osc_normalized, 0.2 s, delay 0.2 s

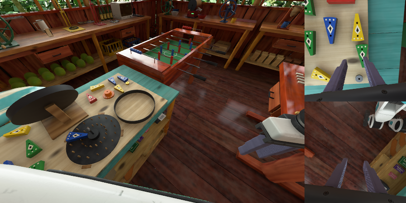R 299 -300 191, 0 0 -100, 0 100 0, 46. L 78 766 144, 0 -1 -100, -91 41 -1, 45. Base. Head 9 49. Camera 147 13 556, 65 11 -75, 16 -99 0

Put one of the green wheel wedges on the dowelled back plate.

[0.000, 0.000, 0.000, 0.000, 0.000, 0.000, 0.29, -0.014, 0.019, -0.163, -0.002, 0.003, -0.013, 0.29, 0.000, 0.000, 0.000, 0.000, 0.000]
